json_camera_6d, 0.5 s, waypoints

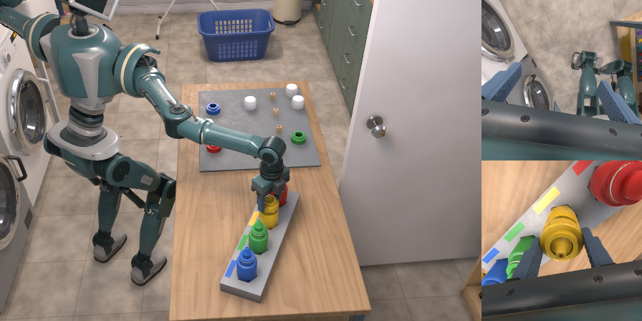R 86 126 1460, 0 74 68, 75 -44 49, 56. L -709 -607 2043, 1 73 68, 85 35 -38, 110. Base. Camera 2017, 0 -73 -68
{"right": {"position": [0.086, 0.126, 1.460], "rotation": [-0.660, -0.511, 0.551, 0.752, -0.445, 0.487], "gripper": 0.056}, "left": {"position": [-0.709, -0.607, 2.043], "rotation": [0.520, -0.585, 0.622, 0.854, 0.351, -0.384], "gripper": 0.110}, "base": [0.000, 0.000, 0.000]}

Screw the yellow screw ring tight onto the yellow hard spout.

{"right": {"position": [0.085, 0.128, 1.462], "rotation": [-0.577, -0.554, 0.599, 0.816, -0.388, 0.428], "gripper": 0.046}, "left": {"position": [-0.709, -0.607, 2.043], "rotation": [0.520, -0.586, 0.622, 0.854, 0.352, -0.383], "gripper": 0.110}, "base": [0.000, 0.000, 0.000]}
